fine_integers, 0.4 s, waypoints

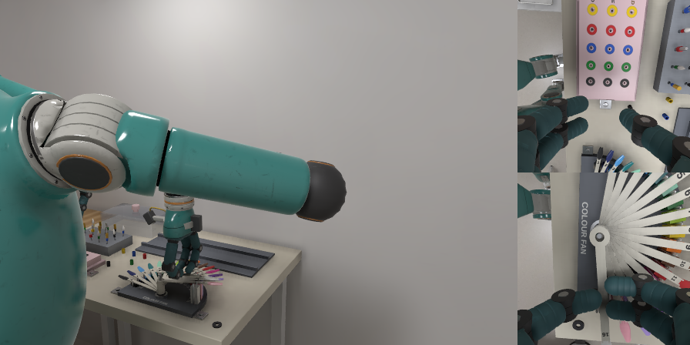R 273 -232 67, -2 -1 -100, 100 -4 -2, 2, tips 0 -10 130, 12 9 131, -12 9 131. L 331 79 143, 0 1 -100, 99 -16 0, 29, tips 0 24 146, 12 -22 147, -12 -22 147. Base. Camera -436 -586 474, 94 25 -23, 26 -96 1
27294,-23208,6726,-22564,-21770,317,216,0,-1038,12973,1152,888,13069,-1151,889,13066,33111,7913,14258,-23938,-20276,-129,2903,0,2368,14571,1152,-2246,14663,-1151,-2246,14662,0,0,0

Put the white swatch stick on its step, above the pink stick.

27294,-23208,5726,-22540,-21787,331,0,0,-611,12675,1152,591,12864,-1151,592,12862,33020,7871,14297,-23942,-20275,-136,2816,0,2431,14514,1151,-2237,14681,-1151,-2237,14681,-36,-1,0
